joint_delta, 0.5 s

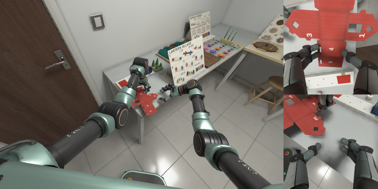R joints 36 0 58 46 -79 5, 657 -69 41, 23 71 -67, 97 -19 13, 50, tips 0 -34 146, 12 33 147, -12 33 146. L joints 51 -17 49 -11 -100 -48, 638 80 69, 0 0 -100, -51 86 0, 56, tips 0 36 142, 12 -37 143, -12 -37 143. Torso joints 700. Base. Camera 131 9 657, 64 8 -77, 13 -99 0

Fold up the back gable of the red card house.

R532469403485558468501t500500500i500499500m500499500 L491507437507577506485t500493498i500506499m500506499 B500500500
